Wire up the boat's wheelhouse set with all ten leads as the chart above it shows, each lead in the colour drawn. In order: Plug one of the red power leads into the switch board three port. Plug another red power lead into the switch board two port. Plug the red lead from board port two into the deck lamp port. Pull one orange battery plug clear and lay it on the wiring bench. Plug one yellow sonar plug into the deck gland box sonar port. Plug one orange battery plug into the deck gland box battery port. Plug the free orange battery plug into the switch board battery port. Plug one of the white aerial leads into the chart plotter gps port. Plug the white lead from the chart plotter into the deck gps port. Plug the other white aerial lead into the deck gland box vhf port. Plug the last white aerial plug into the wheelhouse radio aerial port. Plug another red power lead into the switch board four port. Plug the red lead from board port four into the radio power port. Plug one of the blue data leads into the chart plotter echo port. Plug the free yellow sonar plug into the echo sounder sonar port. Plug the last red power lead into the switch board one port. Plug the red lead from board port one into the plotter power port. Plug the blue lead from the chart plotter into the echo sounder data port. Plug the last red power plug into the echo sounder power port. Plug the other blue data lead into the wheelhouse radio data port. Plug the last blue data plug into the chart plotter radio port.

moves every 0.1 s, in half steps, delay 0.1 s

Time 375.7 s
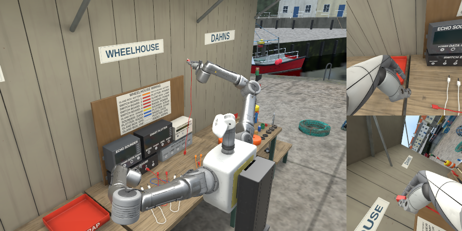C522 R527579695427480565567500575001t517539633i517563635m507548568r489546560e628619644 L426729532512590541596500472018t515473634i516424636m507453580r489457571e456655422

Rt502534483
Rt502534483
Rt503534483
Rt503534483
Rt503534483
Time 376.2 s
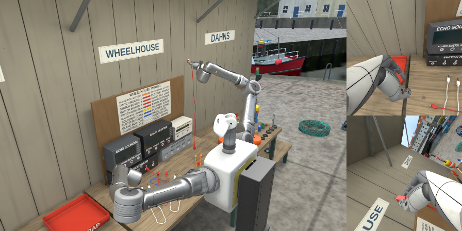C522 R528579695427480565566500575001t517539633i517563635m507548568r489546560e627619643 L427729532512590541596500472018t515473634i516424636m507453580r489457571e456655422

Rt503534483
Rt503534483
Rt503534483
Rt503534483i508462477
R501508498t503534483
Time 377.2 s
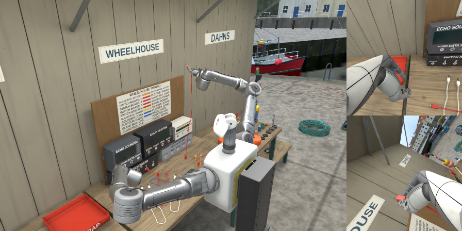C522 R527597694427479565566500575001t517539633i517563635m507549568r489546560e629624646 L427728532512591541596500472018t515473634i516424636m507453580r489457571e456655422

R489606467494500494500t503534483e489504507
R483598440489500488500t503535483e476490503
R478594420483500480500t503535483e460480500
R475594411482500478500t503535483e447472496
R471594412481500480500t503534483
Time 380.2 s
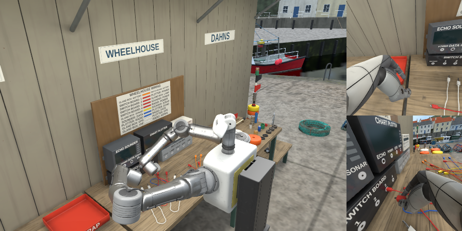C522 R446770628453577543567499575001t517539633i517563634m507548568r489546560e511679614 L427729532512591541596500472018t515473634i516424636m507453580r489457571e456655422

R456552541t503534483
R466534536t503535483
R477522528t503535483
R488506517t503535483
Rt503535483
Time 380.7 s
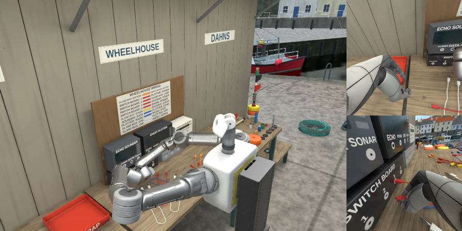C522 R437780635452577542566500575001t517539633i517563634m507549568r489546560e510692610 L427729532512590541596500472018t515473634i516424636m507453580r489457571e456655422

R503494505t503535483
Rt503535483
Rt503535483
Rt503535483
Rt503535483
R501496502t503535483
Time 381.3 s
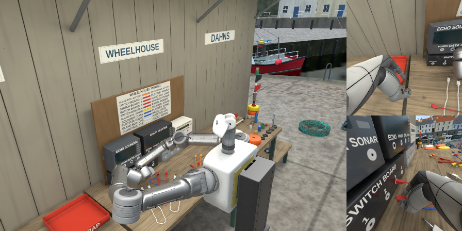C522 R437780636452577542566500575001t517539633i517563634m507548568r489546560e510691611 L427729532512590541596500472018t515473634i516424636m507453580r489457571e456655422

Rt503535483
Rt503535483
Rt503535483
Rt503535483
R499498504501504502500t503535483
R491500508503506505500t503535483
R484500512505506506500t503535483
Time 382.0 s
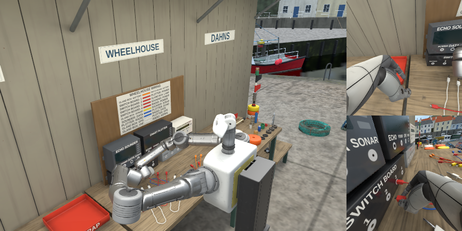C522 R436780637452576544568500574001t517539633i517563634m507548568r489546560e510693609 L427729532512590541596500472018t515473634i516424636m507453580r489457571e456655422

R483500514505506506500t503535483
R488498511503504503500t503535483
R493498510t503535483e500528487
R495496509t503535483e502524494
R497498510t503534483e502522494
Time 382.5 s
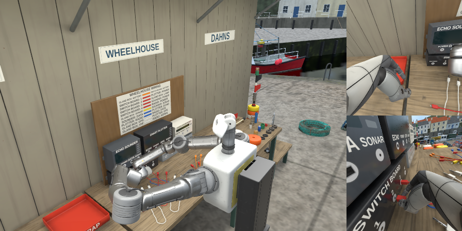C522 R432780640452574547570500572001t517539633i517563634m507549568r489546560e509699606 L427728532512590541596500472018t515473634i516424636m507453580r489457571e456655422

Rt503535483
R499498504t503535483
Rt503535483
Rt503535483
Rt503535483
R498498508t503535483
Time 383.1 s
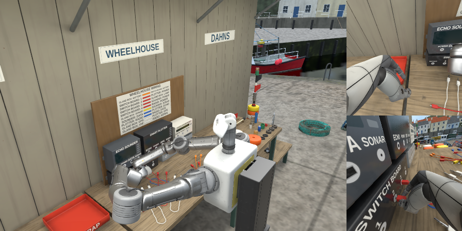C522 R432780640452574547570500572001t517539633i517563634m507549568r489546560e509699606 L427729532512590541596500472018t515473634i516424636m507453580r489457571e456655422

R495500511t503535483
R492500512t503535483
R490500514t503535483e500524485
R489500515t503535483e502524488
R491500514t505537481i508464480e501518490
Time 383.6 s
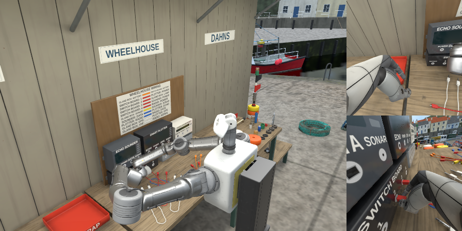C522 R430780641452574547570500572001t517539633i517563634m507549568r489546560e510702604 L427728531512590541596500472018t515473634i516424636m507453580r489457571e456655422

Rt505537481
R495498511t505536481
Rt505536481
Rt505536481
Rt504533484i507467483
R498498508t502516494i503484494
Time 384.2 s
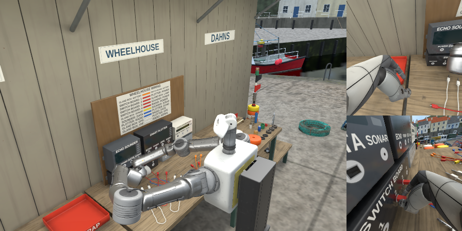C522 R430780641452574547570500572000t517539633i517563635m507549568r489546560e510703605 L427728531512590541596500472018t515473634i516424636m507453580r489457571e456655422

R501498504t500499500i500499500
R501498502i500501500
Rt500499500
hold
Rt500499500i500501500
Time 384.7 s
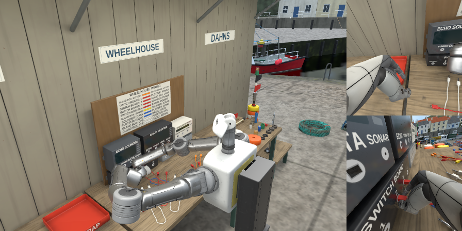C522 R430780641452574547570500572004t516537633i517566635m507548568r489546560e510702605 L426729532512590541596500472018t515473634i516424636m507453580r489457571e456655422

R509488497t499494500i500505500m500500502r500499502e502502507
R515478492t498490500i499509500r500499505e502494520
R521468486t499492500m500499507r500499506
R530460478i499503500m500499504r500499506
R543454467t500499501i500499500m500499508r500499506
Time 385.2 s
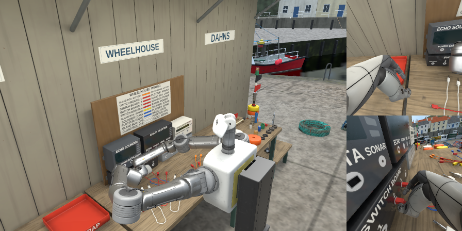C522 R433774638451573547569500572017t515528633i516575635m507547573r489545566e512696613 L427729532512590541596500472018t515473634i516424636m507453580r489457571e456655422

R560454460500502500500t500500501r500499505
R578462476500504500500m500500506r500499503
R596472502499506498500e530452559
R608480525499508498500
R611482534499508498500
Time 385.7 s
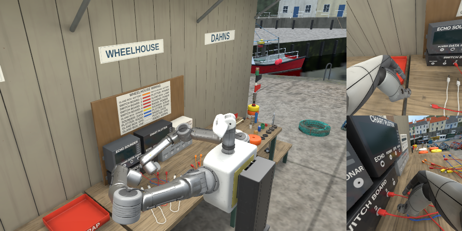C522 R454765635452573548571500570016t515528634i516573635m507547580r489543571e519683628 L427728532512590541596500472018t515473634i516424636m507453580r489457571e456655422

R614486537499510498500
R616488538499510498500
R616494538499510498500
R614498537499510498500
R616500538499510498500
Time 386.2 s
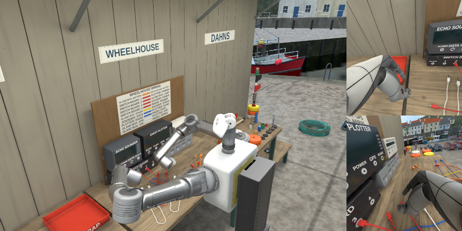C522 R484763645456574551576500565016t515528634i516573635m507547580r489543571e534676646 L427729532512590541596500472018t515473634i516424636m507453580r489457571e456655422

R616500538499510498500
R616502538499508498500
R614506537499508498500
R612518536499510498500
R608532535499510498500
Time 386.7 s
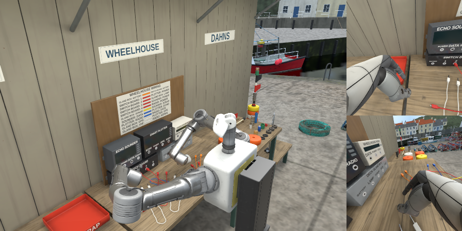C522 R510764654460575553580501560016t515528634i516573635m507547580r489543571e548673656 L427729532512590541596500472018t515473634i516424636m507453580r489457571e456655422

R606540535499508498500
R605542534499508498500
R596538529499508498500
R580532525498506499500
R550520515498504499500
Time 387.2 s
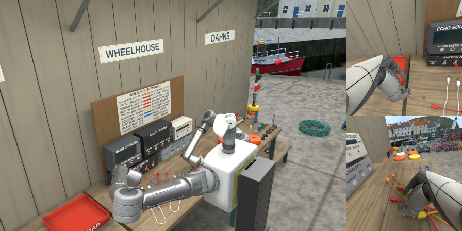C522 R536774662465576554584500555016t515528634i516573635m507547580r489543571e565678665 L427729532512590541596500472018t515473634i516424636m507453580r489457571e456655422

R521508506
hold
hold
hold
hold
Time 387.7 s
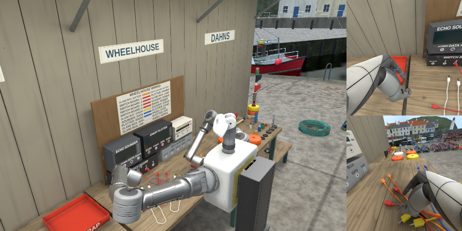C522 R540776664466577554584500554016t515528634i516573635m507547580r489543571e570679666 L427729532512590541596500472018t515473634i516424636m507453580r489457571e456655422

R493508515
R482516530502498501500
R472524544
R470530549500498500500
R477532541
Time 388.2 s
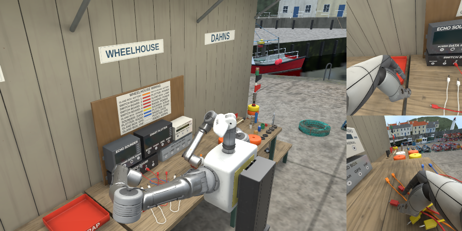C522 R535781672465576554584500554016t515528634i516573635m507547580r489543571e569681666 L427729532512590541596500472018t515473634i516424636m507453580r489457571e456655422

R486530525500498500500t500502500
R495526511t501505500i500496500
R499520504t501505500i501492500
R502512501t501505500i501491500
Rt501504500i500496500
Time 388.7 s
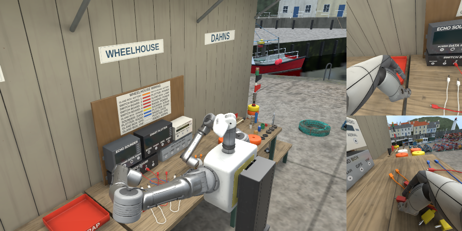C522 R532787675465576554584500555008t516533634i517567635m507547580r489543571e568685666 L427729532512590541596500472018t515473634i516424636m507453580r489457571e456655422

Rt501504500i500497500
Rt500501500i500499500
Rt501511497i502489497m499500499r500500499
R504500501t503526490i505475489m500500497r500500497
R504494501t505538482i507464481m500500496
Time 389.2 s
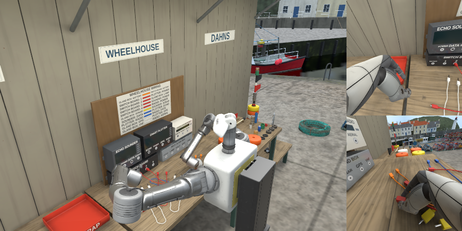C522 R532788675465576554583500555002t516536634i517562635m507547579r489543570e568685666 L427729532512590541596500472018t515473634i516424636m507453580r489457571e456655422

R504486501t504537482i507465481r500500497
R502472501t503530487i506472486m500500497r500500497
R502462499t502522492i504479491m500500497r500500497
R502458499t501517494i503484493m500500497r500500497e506464502 Le497502503
R502458501t501517494m500500497r500501497e506464502
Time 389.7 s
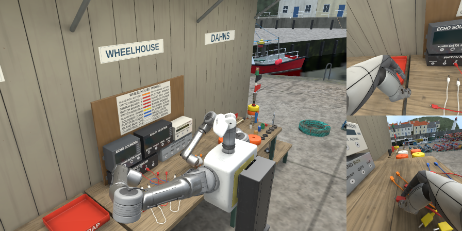C522 R533780676465576554583500555002t516537634i520562635m507547574r489543565e569679666 L427729532512590541596500472018t515473634i516424636m507453580r489457571e456655422

R502474501t501517494m500500497r500501497e504478501 Le495504503
R502490501t502517494m500500497r500501497
Rt501517494m500500497r500501498
Rt501517494m500500497r500501498
Rt501517494m500501498r500502499
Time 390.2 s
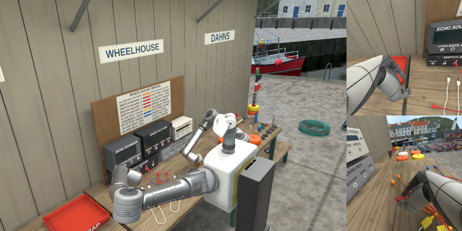C522 R533777676465577554584500555002t516537634i518562635m507548569r489545561e570677666 L427729532512590541596500472018t515473634i516424636m507453580r489457571e456655422

Rt501517494
R502500499t501517494m500501499
R502502499t501517494
Rt501517494
Rt502517494
Rt502517494
Rt502517494
R493490510499496502500t502517494
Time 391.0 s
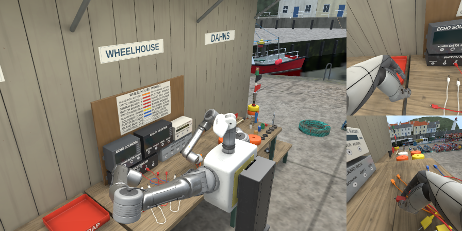C522 R533778675465576554584500555003t516537634i518562635m507549568r489547560e570677666 L427729532512590541596500472018t515473634i516424636m507453580r489457571e456655422

R474478530500492500500t502517494
R455466551500486500500t502517494
R437456569500482500500t502517494
R430470577500480500500t502519493i502481492
R427498580500480500500t503523491i504477490
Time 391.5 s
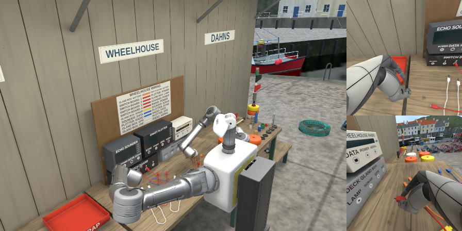C522 R519770689459577549576499565003t516537634i517562635m507549568r489547560e572670666 L427729532512590541596500472018t515473634i516424636m507453580r489457571e456655422

R430524579499480502500t503527489i505474488
R431538575499480502500t504531486i506470485e471532493
R441540562499486502500t504534484i507467483
R458530542501492502500t505538481i508464479
R478520523t505537481
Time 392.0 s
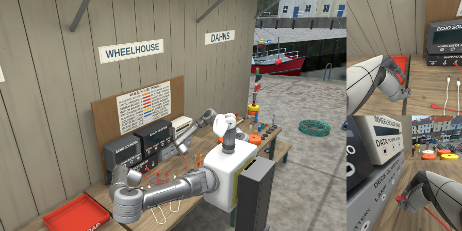C522 R502779707452577543567500575002t516537633i517562635m507549567r489547560e565677665 L427729532512591541596500472018t515473634i516424636m507453580r489457571e456655422

R493508508t505537481
Rt504534484i507466482
Rt503527489i505473487m500500499r500500499
Rt502519493i504480492m500501498r499501498
R497500503500502500500t502516494i503483493m500500499r500500499
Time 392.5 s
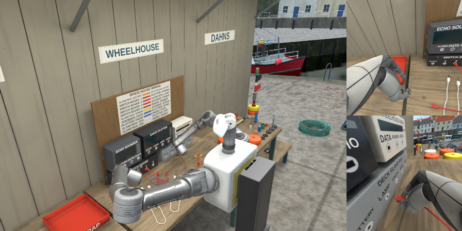C522 R501780708452576543566500575002t516538633i518562635m507549567r489547560e564679665 L427729532512590541596500472018t515473634i516424636m507453580r489457571e456655422

R489498509499504498500t502516494
R483498514497506497500t501516495m500500501
R483498514498506499500t502517495r500500501
R488498513498506499500t502517494m500500501
R490498512t502518494
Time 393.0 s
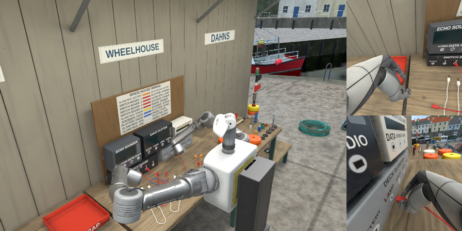C522 R497780711455578544570500572003t516536634i518562635m507549567r489547560e561681663 L427729532512590541596500472018t515473634i516424636m507453580r489457571e456655422

R493498510500500500500
R496498507
R496498505t502519493i502481492
Rt503523491i503477490
Rt504528489i505474488
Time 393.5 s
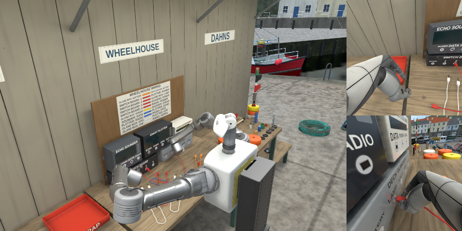C522 R496780712455578544570500571003t516537634i517562635m507549567r489547560e560682663 L427728531512590541596500472018t515473634i516424636m507453580r489457571e456655422

Rt504531486i506471485
R498498501t505534484i504466481
Rt505537481i506464479
Rt506537481i508464479
Rt506537481
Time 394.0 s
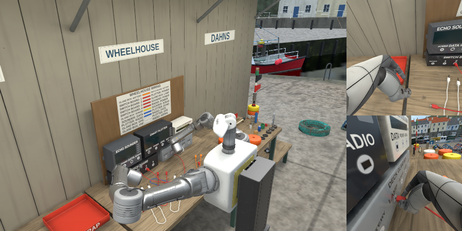C522 R495780712455578544570500572002t517538633i517562635m507549567r489547560e560682663 L427729532512590541596500472018t515473634i516424636m507453580r489457571e456655422

R499498504t505537482
R496500505t505537482
R493500508t505537481
R490500512t505537481
R488500513t505537481
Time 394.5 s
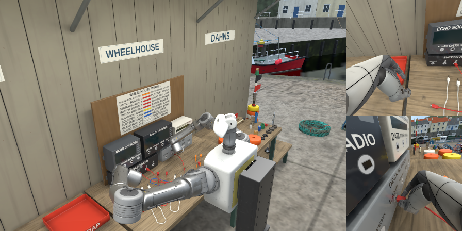C522 R495780713455578544570500571002t517538633i517562635m507549567r489547560e559682662 L427728531512590541596500472018t515473634i516424636m507453580r489457571e456655422

Rt505537481
R493500508t505536482
Rt505536482
Rt505536482
Rt505536482
Rt505536482
Rt503526489i505473487
R499500504t501508497i502492497
R502500501t500499500i500501500
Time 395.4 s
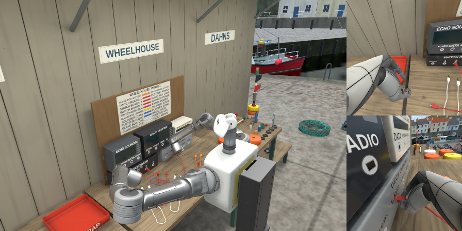C522 R494780714455578544570500572002t516537633i518562635m507549567r489547560e559683662 L427728531512590541596500472018t515473634i516424636m507453580r489457571e456655422

hold
Rt500499500i499500500
Ri499500500
R505496497t500497500i500502500
R508488494t499492500i500507500m500500502r500498504
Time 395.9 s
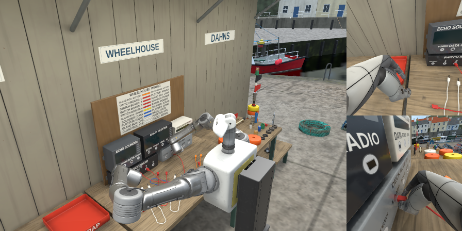C522 R494780714455578544570500572006t516535633i517565635m507549567r489547560e559682663 L427729532512590541596500472018t515473634i516424636m507453580r489457571e456655422

R511478491i500510500m500498508r500499505
R519468485i499507500m500499506r500499506
R527462479t500499501i500502500m499498508r500499506
R540458466t500500501i500499500m499500506r500499505
R553458456i500499500r500498504
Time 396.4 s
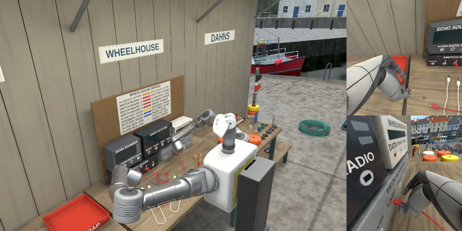C522 R500772709455578544570500572016t515528634i517574635m507546577r489545569e565674664 L427729532512590541596500472018t515473634i516424636m507453580r489457571e456655422

R564462447
R568466443m500500502r500499502e536460507
R562474448r500500501e529464502
R550482459e522480503
R530492476
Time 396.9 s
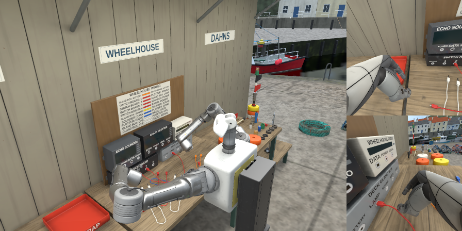C522 R515764695455578544570500572016t515528634i517574635m507547580r489543571e575664666 L427729532512590541596500472018t515473634i516424636m507453580r489457571e456655422

hold
hold
hold
B498500500
B489501500
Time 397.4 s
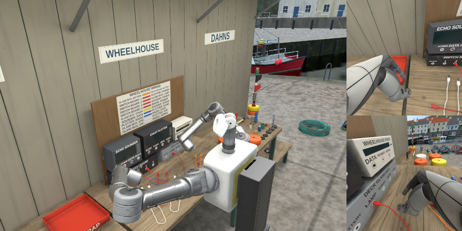C522 R516764694455578544570500572016t515528634i517574635m507547580r489543571e576663666 L427729532512590541596500472018t515473634i516424636m507453580r489457571e456655422

B474502500
B460503500
B454503500
B457503500
B469502500
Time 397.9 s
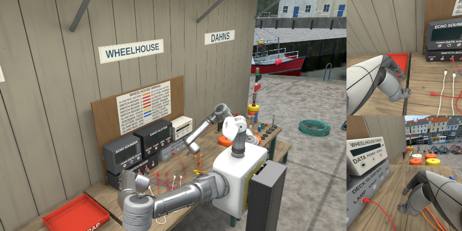C522 R531762680455577544570500572016t515528634i517574635m507547580r489543571e590663653 L442728517512590541596501472018t515473634i516424636m507453580r489457571e470654408

hold
hold
hold
hold
hold
